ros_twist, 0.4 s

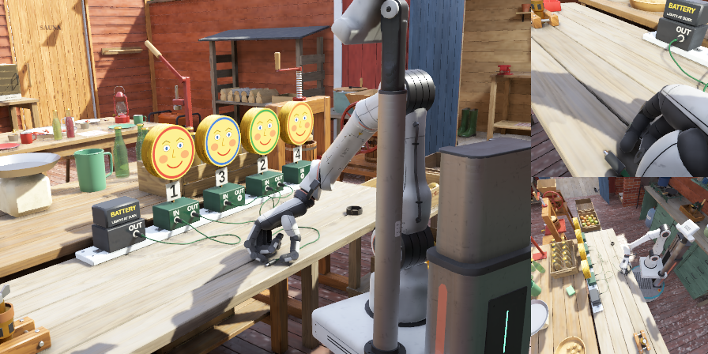R 356 191 2, -38 30 -87, 62 79 -1, 21, tips 24 37 155, 24 96 156, 9 62 105, -14 57 93, -30 55 84. Base. Camera -825 866 609, 84 -47 -26, -50 -87 -3

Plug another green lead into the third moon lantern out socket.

twist: {linear: {x: 0.000, y: 0.000, z: -0.005}, angular: {x: 0.00, y: 0.00, z: 0.00}}
gripper: {position: 0.016}
thumb: {thumb_x: 0.000, thumb_y: 0.012, thumb_z: 0.000}
index: {index_x: 0.000, index_y: -0.012, index_z: 0.000}
middle: {middle_x: 0.000, middle_y: 0.000, middle_z: 0.000}
ring: {ring_x: 0.000, ring_y: 0.000, ring_z: 0.000}
little: {little_x: 0.000, little_y: 0.000, little_z: 0.000}
cmd_vel: {linear: {x: 0.000, y: 0.000}, angular: {z: 0.000}}
